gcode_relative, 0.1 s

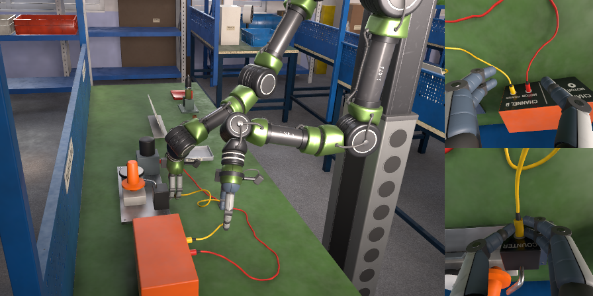R 574 -70 853, 6 0 -100, -2 100 -1, 10, tips 0 -14 145, 12 14 147, -12 14 147. L 474 237 952, 6 -2 -100, 27 96 0, 74, tips 0 46 146, 12 -45 147, -12 -45 147. Base. Camera 750 1143 1571, -25 -88 -41, -97 26 4

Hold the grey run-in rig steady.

T1 G91 G1 X0.3 Y0.3 Z0.1 A0.0 B0.0 C0.0 S14.5
T1 M100 (thumb) 0.0 -1.6 -0.3
T1 M100 (index) 0.0 1.6 -0.1
T1 M100 (middle) 0.0 1.9 -0.2
T2 G91 G1 X0.0 Y0.0 Z0.0 A0.0 B0.0 C0.0 S75.3
